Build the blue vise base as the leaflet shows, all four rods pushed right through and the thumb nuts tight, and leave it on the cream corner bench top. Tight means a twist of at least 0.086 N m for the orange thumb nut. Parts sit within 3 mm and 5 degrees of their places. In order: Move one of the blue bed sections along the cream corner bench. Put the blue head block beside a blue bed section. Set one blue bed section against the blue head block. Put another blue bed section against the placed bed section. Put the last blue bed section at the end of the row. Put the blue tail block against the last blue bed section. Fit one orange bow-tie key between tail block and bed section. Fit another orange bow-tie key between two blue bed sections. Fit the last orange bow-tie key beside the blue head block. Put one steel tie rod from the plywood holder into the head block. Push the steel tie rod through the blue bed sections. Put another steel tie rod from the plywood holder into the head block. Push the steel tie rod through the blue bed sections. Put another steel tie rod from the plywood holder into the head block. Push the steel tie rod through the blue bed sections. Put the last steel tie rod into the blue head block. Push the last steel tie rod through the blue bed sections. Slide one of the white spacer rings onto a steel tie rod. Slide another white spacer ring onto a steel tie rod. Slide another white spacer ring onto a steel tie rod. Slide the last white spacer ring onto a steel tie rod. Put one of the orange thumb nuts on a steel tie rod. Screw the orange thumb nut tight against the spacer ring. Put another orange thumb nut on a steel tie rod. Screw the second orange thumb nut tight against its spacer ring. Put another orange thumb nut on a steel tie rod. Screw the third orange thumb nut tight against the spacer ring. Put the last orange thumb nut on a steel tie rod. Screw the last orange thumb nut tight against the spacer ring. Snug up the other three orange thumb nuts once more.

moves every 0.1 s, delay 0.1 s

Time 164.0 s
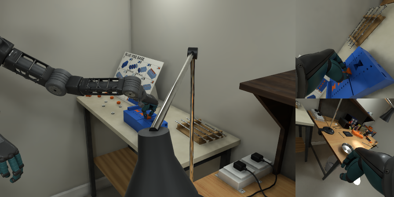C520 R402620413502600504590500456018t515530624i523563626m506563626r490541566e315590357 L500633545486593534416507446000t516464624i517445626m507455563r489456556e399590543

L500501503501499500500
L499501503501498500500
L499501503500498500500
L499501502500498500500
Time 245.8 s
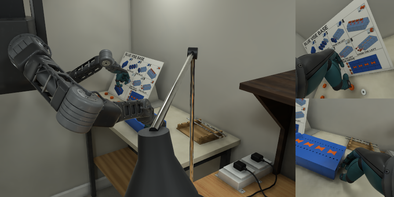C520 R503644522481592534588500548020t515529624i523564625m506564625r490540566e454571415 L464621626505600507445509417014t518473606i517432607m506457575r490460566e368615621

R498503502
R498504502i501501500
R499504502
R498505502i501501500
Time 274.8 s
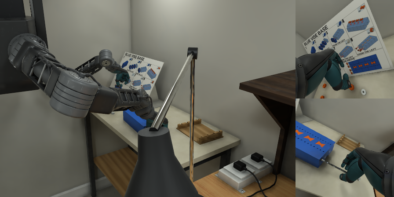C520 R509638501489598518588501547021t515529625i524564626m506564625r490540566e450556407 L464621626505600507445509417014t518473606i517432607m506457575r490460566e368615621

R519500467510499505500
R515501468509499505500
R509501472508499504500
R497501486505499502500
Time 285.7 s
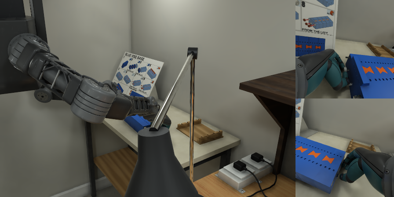C520 R510645528481592534588500548021t515529625i523564626m506564625r490540566e462568422 L484648584536568436419489443004t518467606i518440607m506457568r490459561e356623608

Ri501500500 L501500499500502502500
L502500497501505505500
L503500496501507506500
L503500496501506506500i500502500
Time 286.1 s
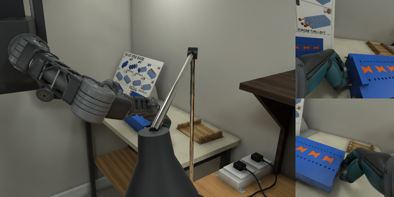C520 R510645528481592534588500548020t515529625i524564625m506564625r490540566e462568422 L484648584530570435417486446005t518467606i518439607m506457568r490459561e358623609

L502501497501504504500t500499500i500501500
Lt500501500i500499500
Lt500503500i500497499
Lt500503500i500497500
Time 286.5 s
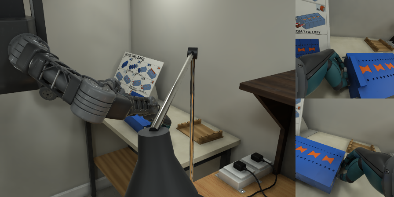C520 R510645528481592534588500548020t515529625i524564625m506564625r490540566e462568422 L485649583523572435415483450006t518468606i518439607m506457568r490459561e362621612

hold
Ri500501500 Lt500502500
L498499502
L496498506
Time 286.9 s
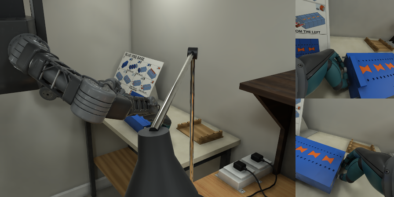C520 R510645528481592534588500548020t514529625i524564625m506564625r490540566e462568422 L485649583523572435415483451009t517471606i518436607m506457568r490459561e362621612

L494497511m500500501r500500501
L493496514i499499500m500500503r500501503
L495497510m500500504r500501504
L498499504m500500504
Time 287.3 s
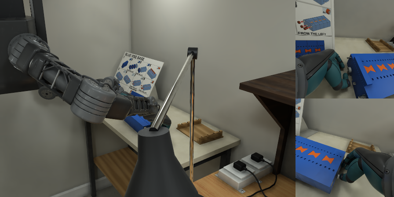C520 R510645528481592534588500548021t514529625i524564625m506564625r490540566e462568422 L482647587523572435415483450010t517471606i518436607m506457570r490459563e360621614

Lm500500503r500500502
hold
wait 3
Ri499500500
hold
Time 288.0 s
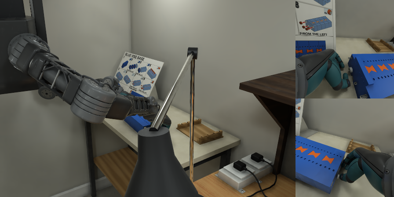C520 R510645528481592534588500548021t514529625i524565625m506564625r490540566e462568422 L482647587523572435415483450011t518471606i518435607m506457574r490459566e359620614

hold
R501500497i501500500
R503500494
R502500490
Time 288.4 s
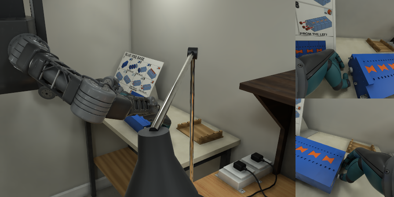C520 R510645528481592534588500548021t514529625i523565625m506564625r490540566e462568422 L482647587523572435415483450011t518471606i518435607m506457574r490459566e359620614

R498500487
R486500485
R476500485
R478500492501501501500
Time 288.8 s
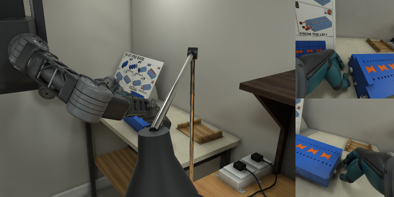C520 R507645522481592534588500548021t514529625i524565625m506564625r490540566e458565416 L482647587523572435415483450011t518471606i518435607m506457574r490459566e359620614

R488500500
R495500506500500500500
R497500507
R497500505
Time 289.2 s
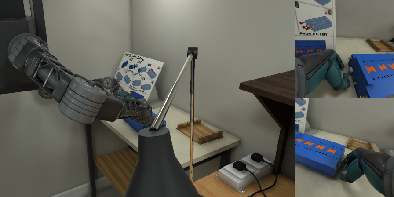C520 R502645522481592534588500548021t514529625i524565625m506564625r490540566e457565416 L482647587523572435415483450011t518471606i518435607m506457574r490459566e359620614

R498500503
hold
hold
hold
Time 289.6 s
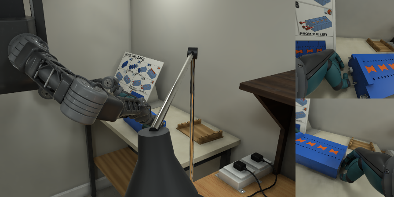C520 R501645523481592534588500548021t514529625i524564625m506564625r490540566e457566416 L482647587523572435415483450011t518471606i518435607m506457574r490459566e359620614

hold
R503500494
R506500489
R505500491
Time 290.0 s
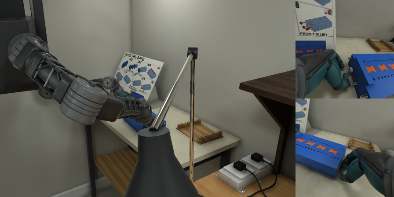C520 R502645521481592534588500548021t514529625i524564625m506564625r490540566e457565415 L482647587523572435415483450011t518471606i518435607m506457574r490459566e359620614

hold
hold
L500485503503499500500
L500468507507499501500
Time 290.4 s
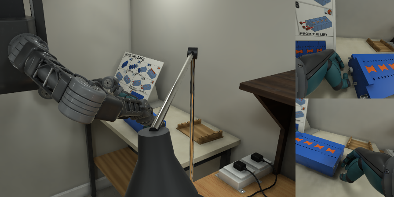C520 R503645520481592534588501548021t514529625i524564625m506564625r490540566e456564415 L482647588523572435415483450011t518471606i518435607m506457574r490459566e359620614

L501450518519497503500
L501442530531495505500
L501445535538494505500
L501457535539494506500
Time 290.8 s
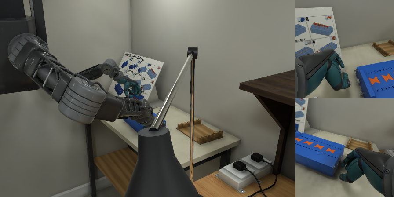C520 R503645520481592534588500548021t514529625i524564625m506564625r490540566e456564415 L482626598523590464418497442011t518471606i518435607m506457574r490459566e366617620

L500471532535494506500e526478519
L500483526529495505500
L500492516518497503500
hold
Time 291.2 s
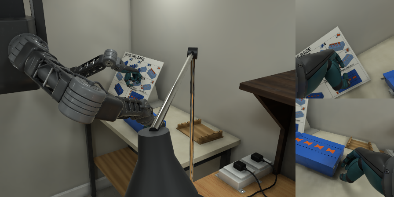C520 R503645520481592534588500548021t514529625i524564625m506564625r490540566e456564415 L482616612517598512423521440011t518471606i518435607m506457574r490459566e377607628

hold
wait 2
R501500502 B499500499
R503500504 B497500498
R505500506500499500500 B495499496
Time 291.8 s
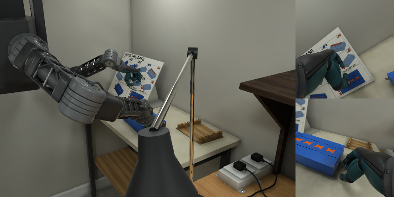C520 R503645520481592534588500547021t514529625i524564625m506564625r490540566e456565415 L482616612517598512423521440011t518471606i518435607m506457574r490459566e377607628

R506500508 B493499495
R508500511500498500500 B491499493
R508500515 B489498492
R510500516500498500500 B488498491
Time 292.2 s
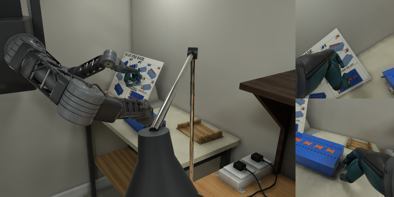C520 R503645520481592534588501548021t514529625i524564625m506564625r490540566e454567415 L481616609517598512422521442011t518471606i518435607m506457574r490459566e376607625

R512500517500498500500 B487498490
R512500520500498500500 B486498489
R513500520500498500500 B485498489
R513500521500498500500 B484497488
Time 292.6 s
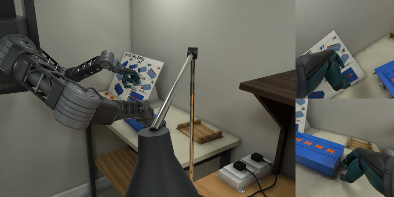C520 R503645520481592534588501548021t514529625i524564625m506564625r490540566e451570416 L479616602518598512420521444011t518471606i518435607m506457574r490459566e374607622

R513500522500498500500e514503520 B484497488
R514500521500498500500 B484497488
R513499522500498500500 B484497488
R512500521500498500500 B485497488
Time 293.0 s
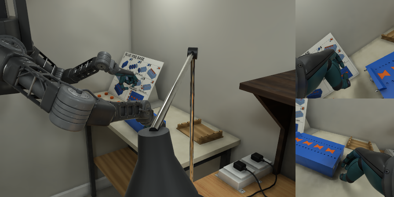C520 R503645520480592534588501548021t514529625i524564625m506564625r490540566e447572417 L476616593518598511418521447011t518471606i518435607m506457574r490459566e372607617

R511500520500498500500 B486497489
R512500518500498499500 B487497490
R511499517500498499500 B488497491
R508500514500498500500 B489497492
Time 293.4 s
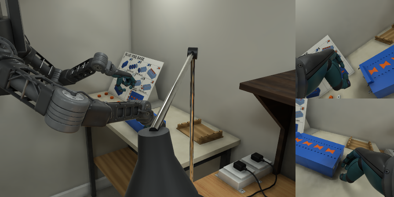C520 R503645520481592534588501548021t514529625i524564625m506564625r490540566e444573418 L473616587518598511416521449011t518471606i518435607m506457574r490459566e371607614

R507500512 B491498493
R506500510 B493499494
R505500508 B495499496
R503500505500499500500
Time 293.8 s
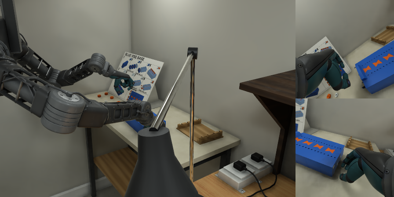C520 R503645520481592534588501547021t514529625i524564625m506564625r490540566e441574420 L471616582518598510415521451011t518471606i518435607m506457574r490459566e370607611

B499499499
hold
hold
hold
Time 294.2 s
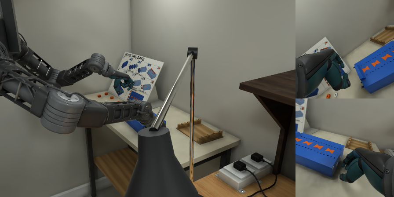C520 R503645520481592534588501548021t514529625i524564625m506564625r490540566e441574420 L471616581519598510415521452011t518471606i518435607m506457574r490459566e369607611

hold
hold
hold
hold
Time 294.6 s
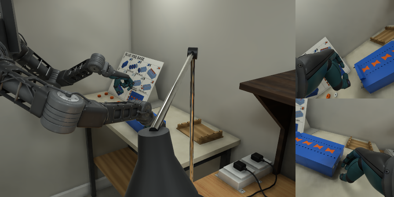C520 R503645520481592534588501548021t514529625i524564625m506564625r490540566e441574420 L471616581519598510415521452011t518471606i518435607m506457574r490459566e369607611

hold
Le497509488
Le495517476
L500501498e494519470
Le495516471
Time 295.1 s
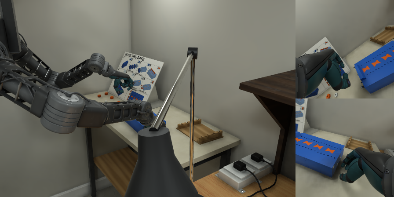C520 R503645520481592534588501548021t514529625i524564625m506564625r490540566e441574420 L471616581518598510415521451011t518471606i518435607m506457574r490459566e368611606

L500500500e496510480
Le498504492
hold
hold
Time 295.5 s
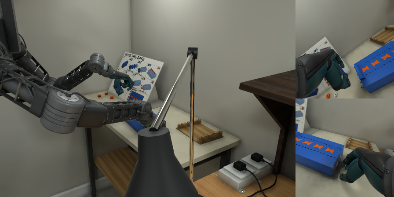C520 R503645520481592534588501548021t514529625i524564625m506564625r490540566e441574420 L471616581519598510415521451011t518471606i518435607m506457574r490459566e367615597

hold
R498499503 L496512516499499502500t500501500i500499500
R496499506500500499500 L491525534497499505500t500502500i500497500
R495500508 L486536549496498507500
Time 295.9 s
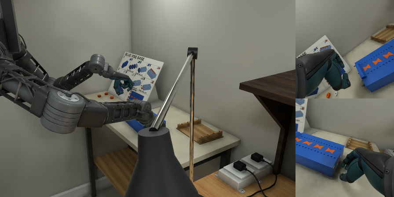C520 R503644520481592534588501548021t514529625i524564625m506564625r490540566e441574420 L470619585516598509415519450012t518472606i517434607m506457574r490459566e365616598

R496500506 L484541555496498507500m500500501
R498500504 L484544558496498508500
R498500503 L485543557495498508500
L488538544496498506500
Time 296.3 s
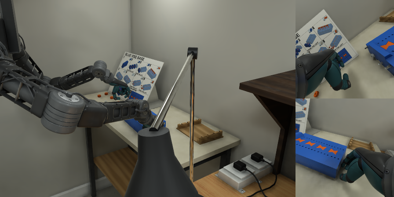C520 R501645523481592534588500548021t514529625i524564625m506564625r490540566e441575421 L462639611503600502415504447014t518473606i518432607m506457575r490459566e353616608

L492531528498498503500
L496518512
L499507504500500501500
hold
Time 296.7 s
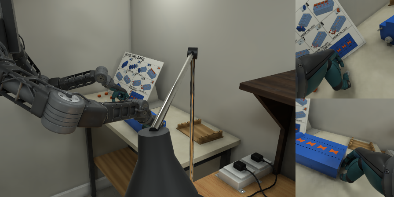C520 R501645523481592534588500548021t514529625i524564625m506564625r490540566e441575421 L460648618500600500416500446014t518473606i518432607m506457575r490459566e350616610

hold
hold
hold
hold
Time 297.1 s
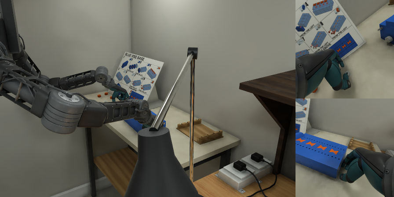C520 R501645523481592534588500548021t514529625i524564625m506564625r490540566e441575421 L460648619500600500416500446014t518473606i518432607m506457575r490459566e350616610

L499505500e497500502
L497511499e495501501
L497514499e495502499
L499512499e497502498
L501507499e498501499
